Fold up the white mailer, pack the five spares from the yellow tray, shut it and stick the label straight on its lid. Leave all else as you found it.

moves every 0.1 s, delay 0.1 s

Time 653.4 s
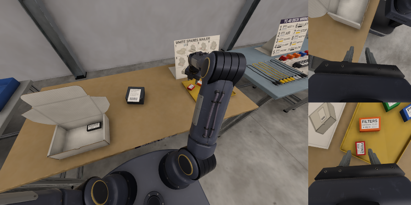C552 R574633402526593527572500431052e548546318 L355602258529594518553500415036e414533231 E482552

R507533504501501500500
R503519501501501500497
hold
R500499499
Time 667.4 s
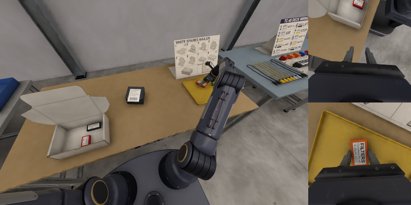C552 R598645412473593526570500571049e577572330 L355601258529594518553500415036e413533231 E482552

R500479499
R500463499
R500471499500500500497
hold
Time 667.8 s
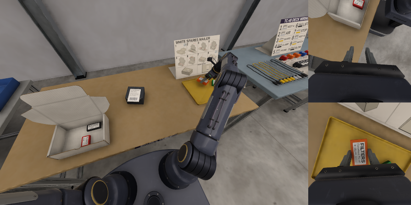C552 R598634412473593526570500571049e576569329 L355601258529594518553500415036e414533231 E482552

hold
R500499499
R497498497
R480496485500497500500
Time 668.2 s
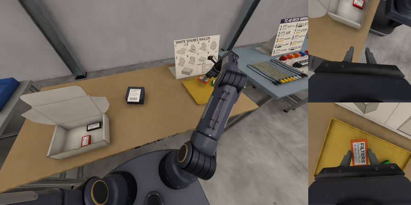C552 R597634412473593526570500571049e576569329 L355601258529594518553500415036e413533231 E482552

R461495472500495500500
R450492464501493500500
R448493461500493500500
R445494459500492500500
